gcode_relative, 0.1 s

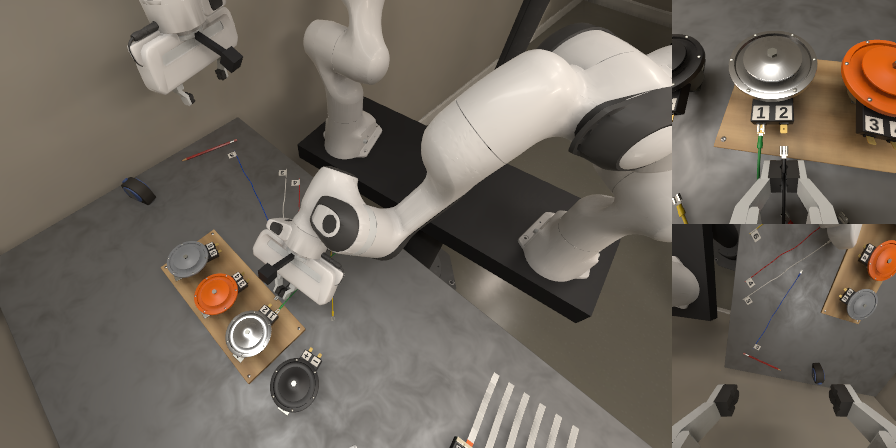R 459 -391 332, 3 7 -100, 99 16 4, 80. L 616 -99 47, 74 1 -67, 1 -100 0, 4. Camera 733 157 706, -41 -35 -84, -62 78 -2

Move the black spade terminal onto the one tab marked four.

T2 G91 G1 X-0.8 Y-3.4 Z6.8 A0.0 B0.0 C0.0 S0.2
